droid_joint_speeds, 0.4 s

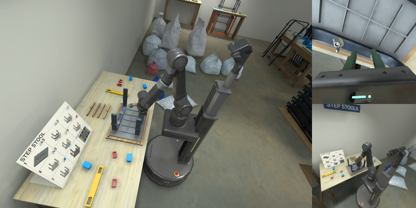R joints -25 29 120 0 32 -2, 366 68 74, -1 0 -100, 45 -89 0, 39. Torso joints 410. Base. Camera 296 918 1047, -2 -73 -68, -98 -12 16

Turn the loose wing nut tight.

[0.20, -0.06, 0.13, 0.00, -0.08, -0.54, 0.64, 0.000, 0.000, 0.000, 0.000]
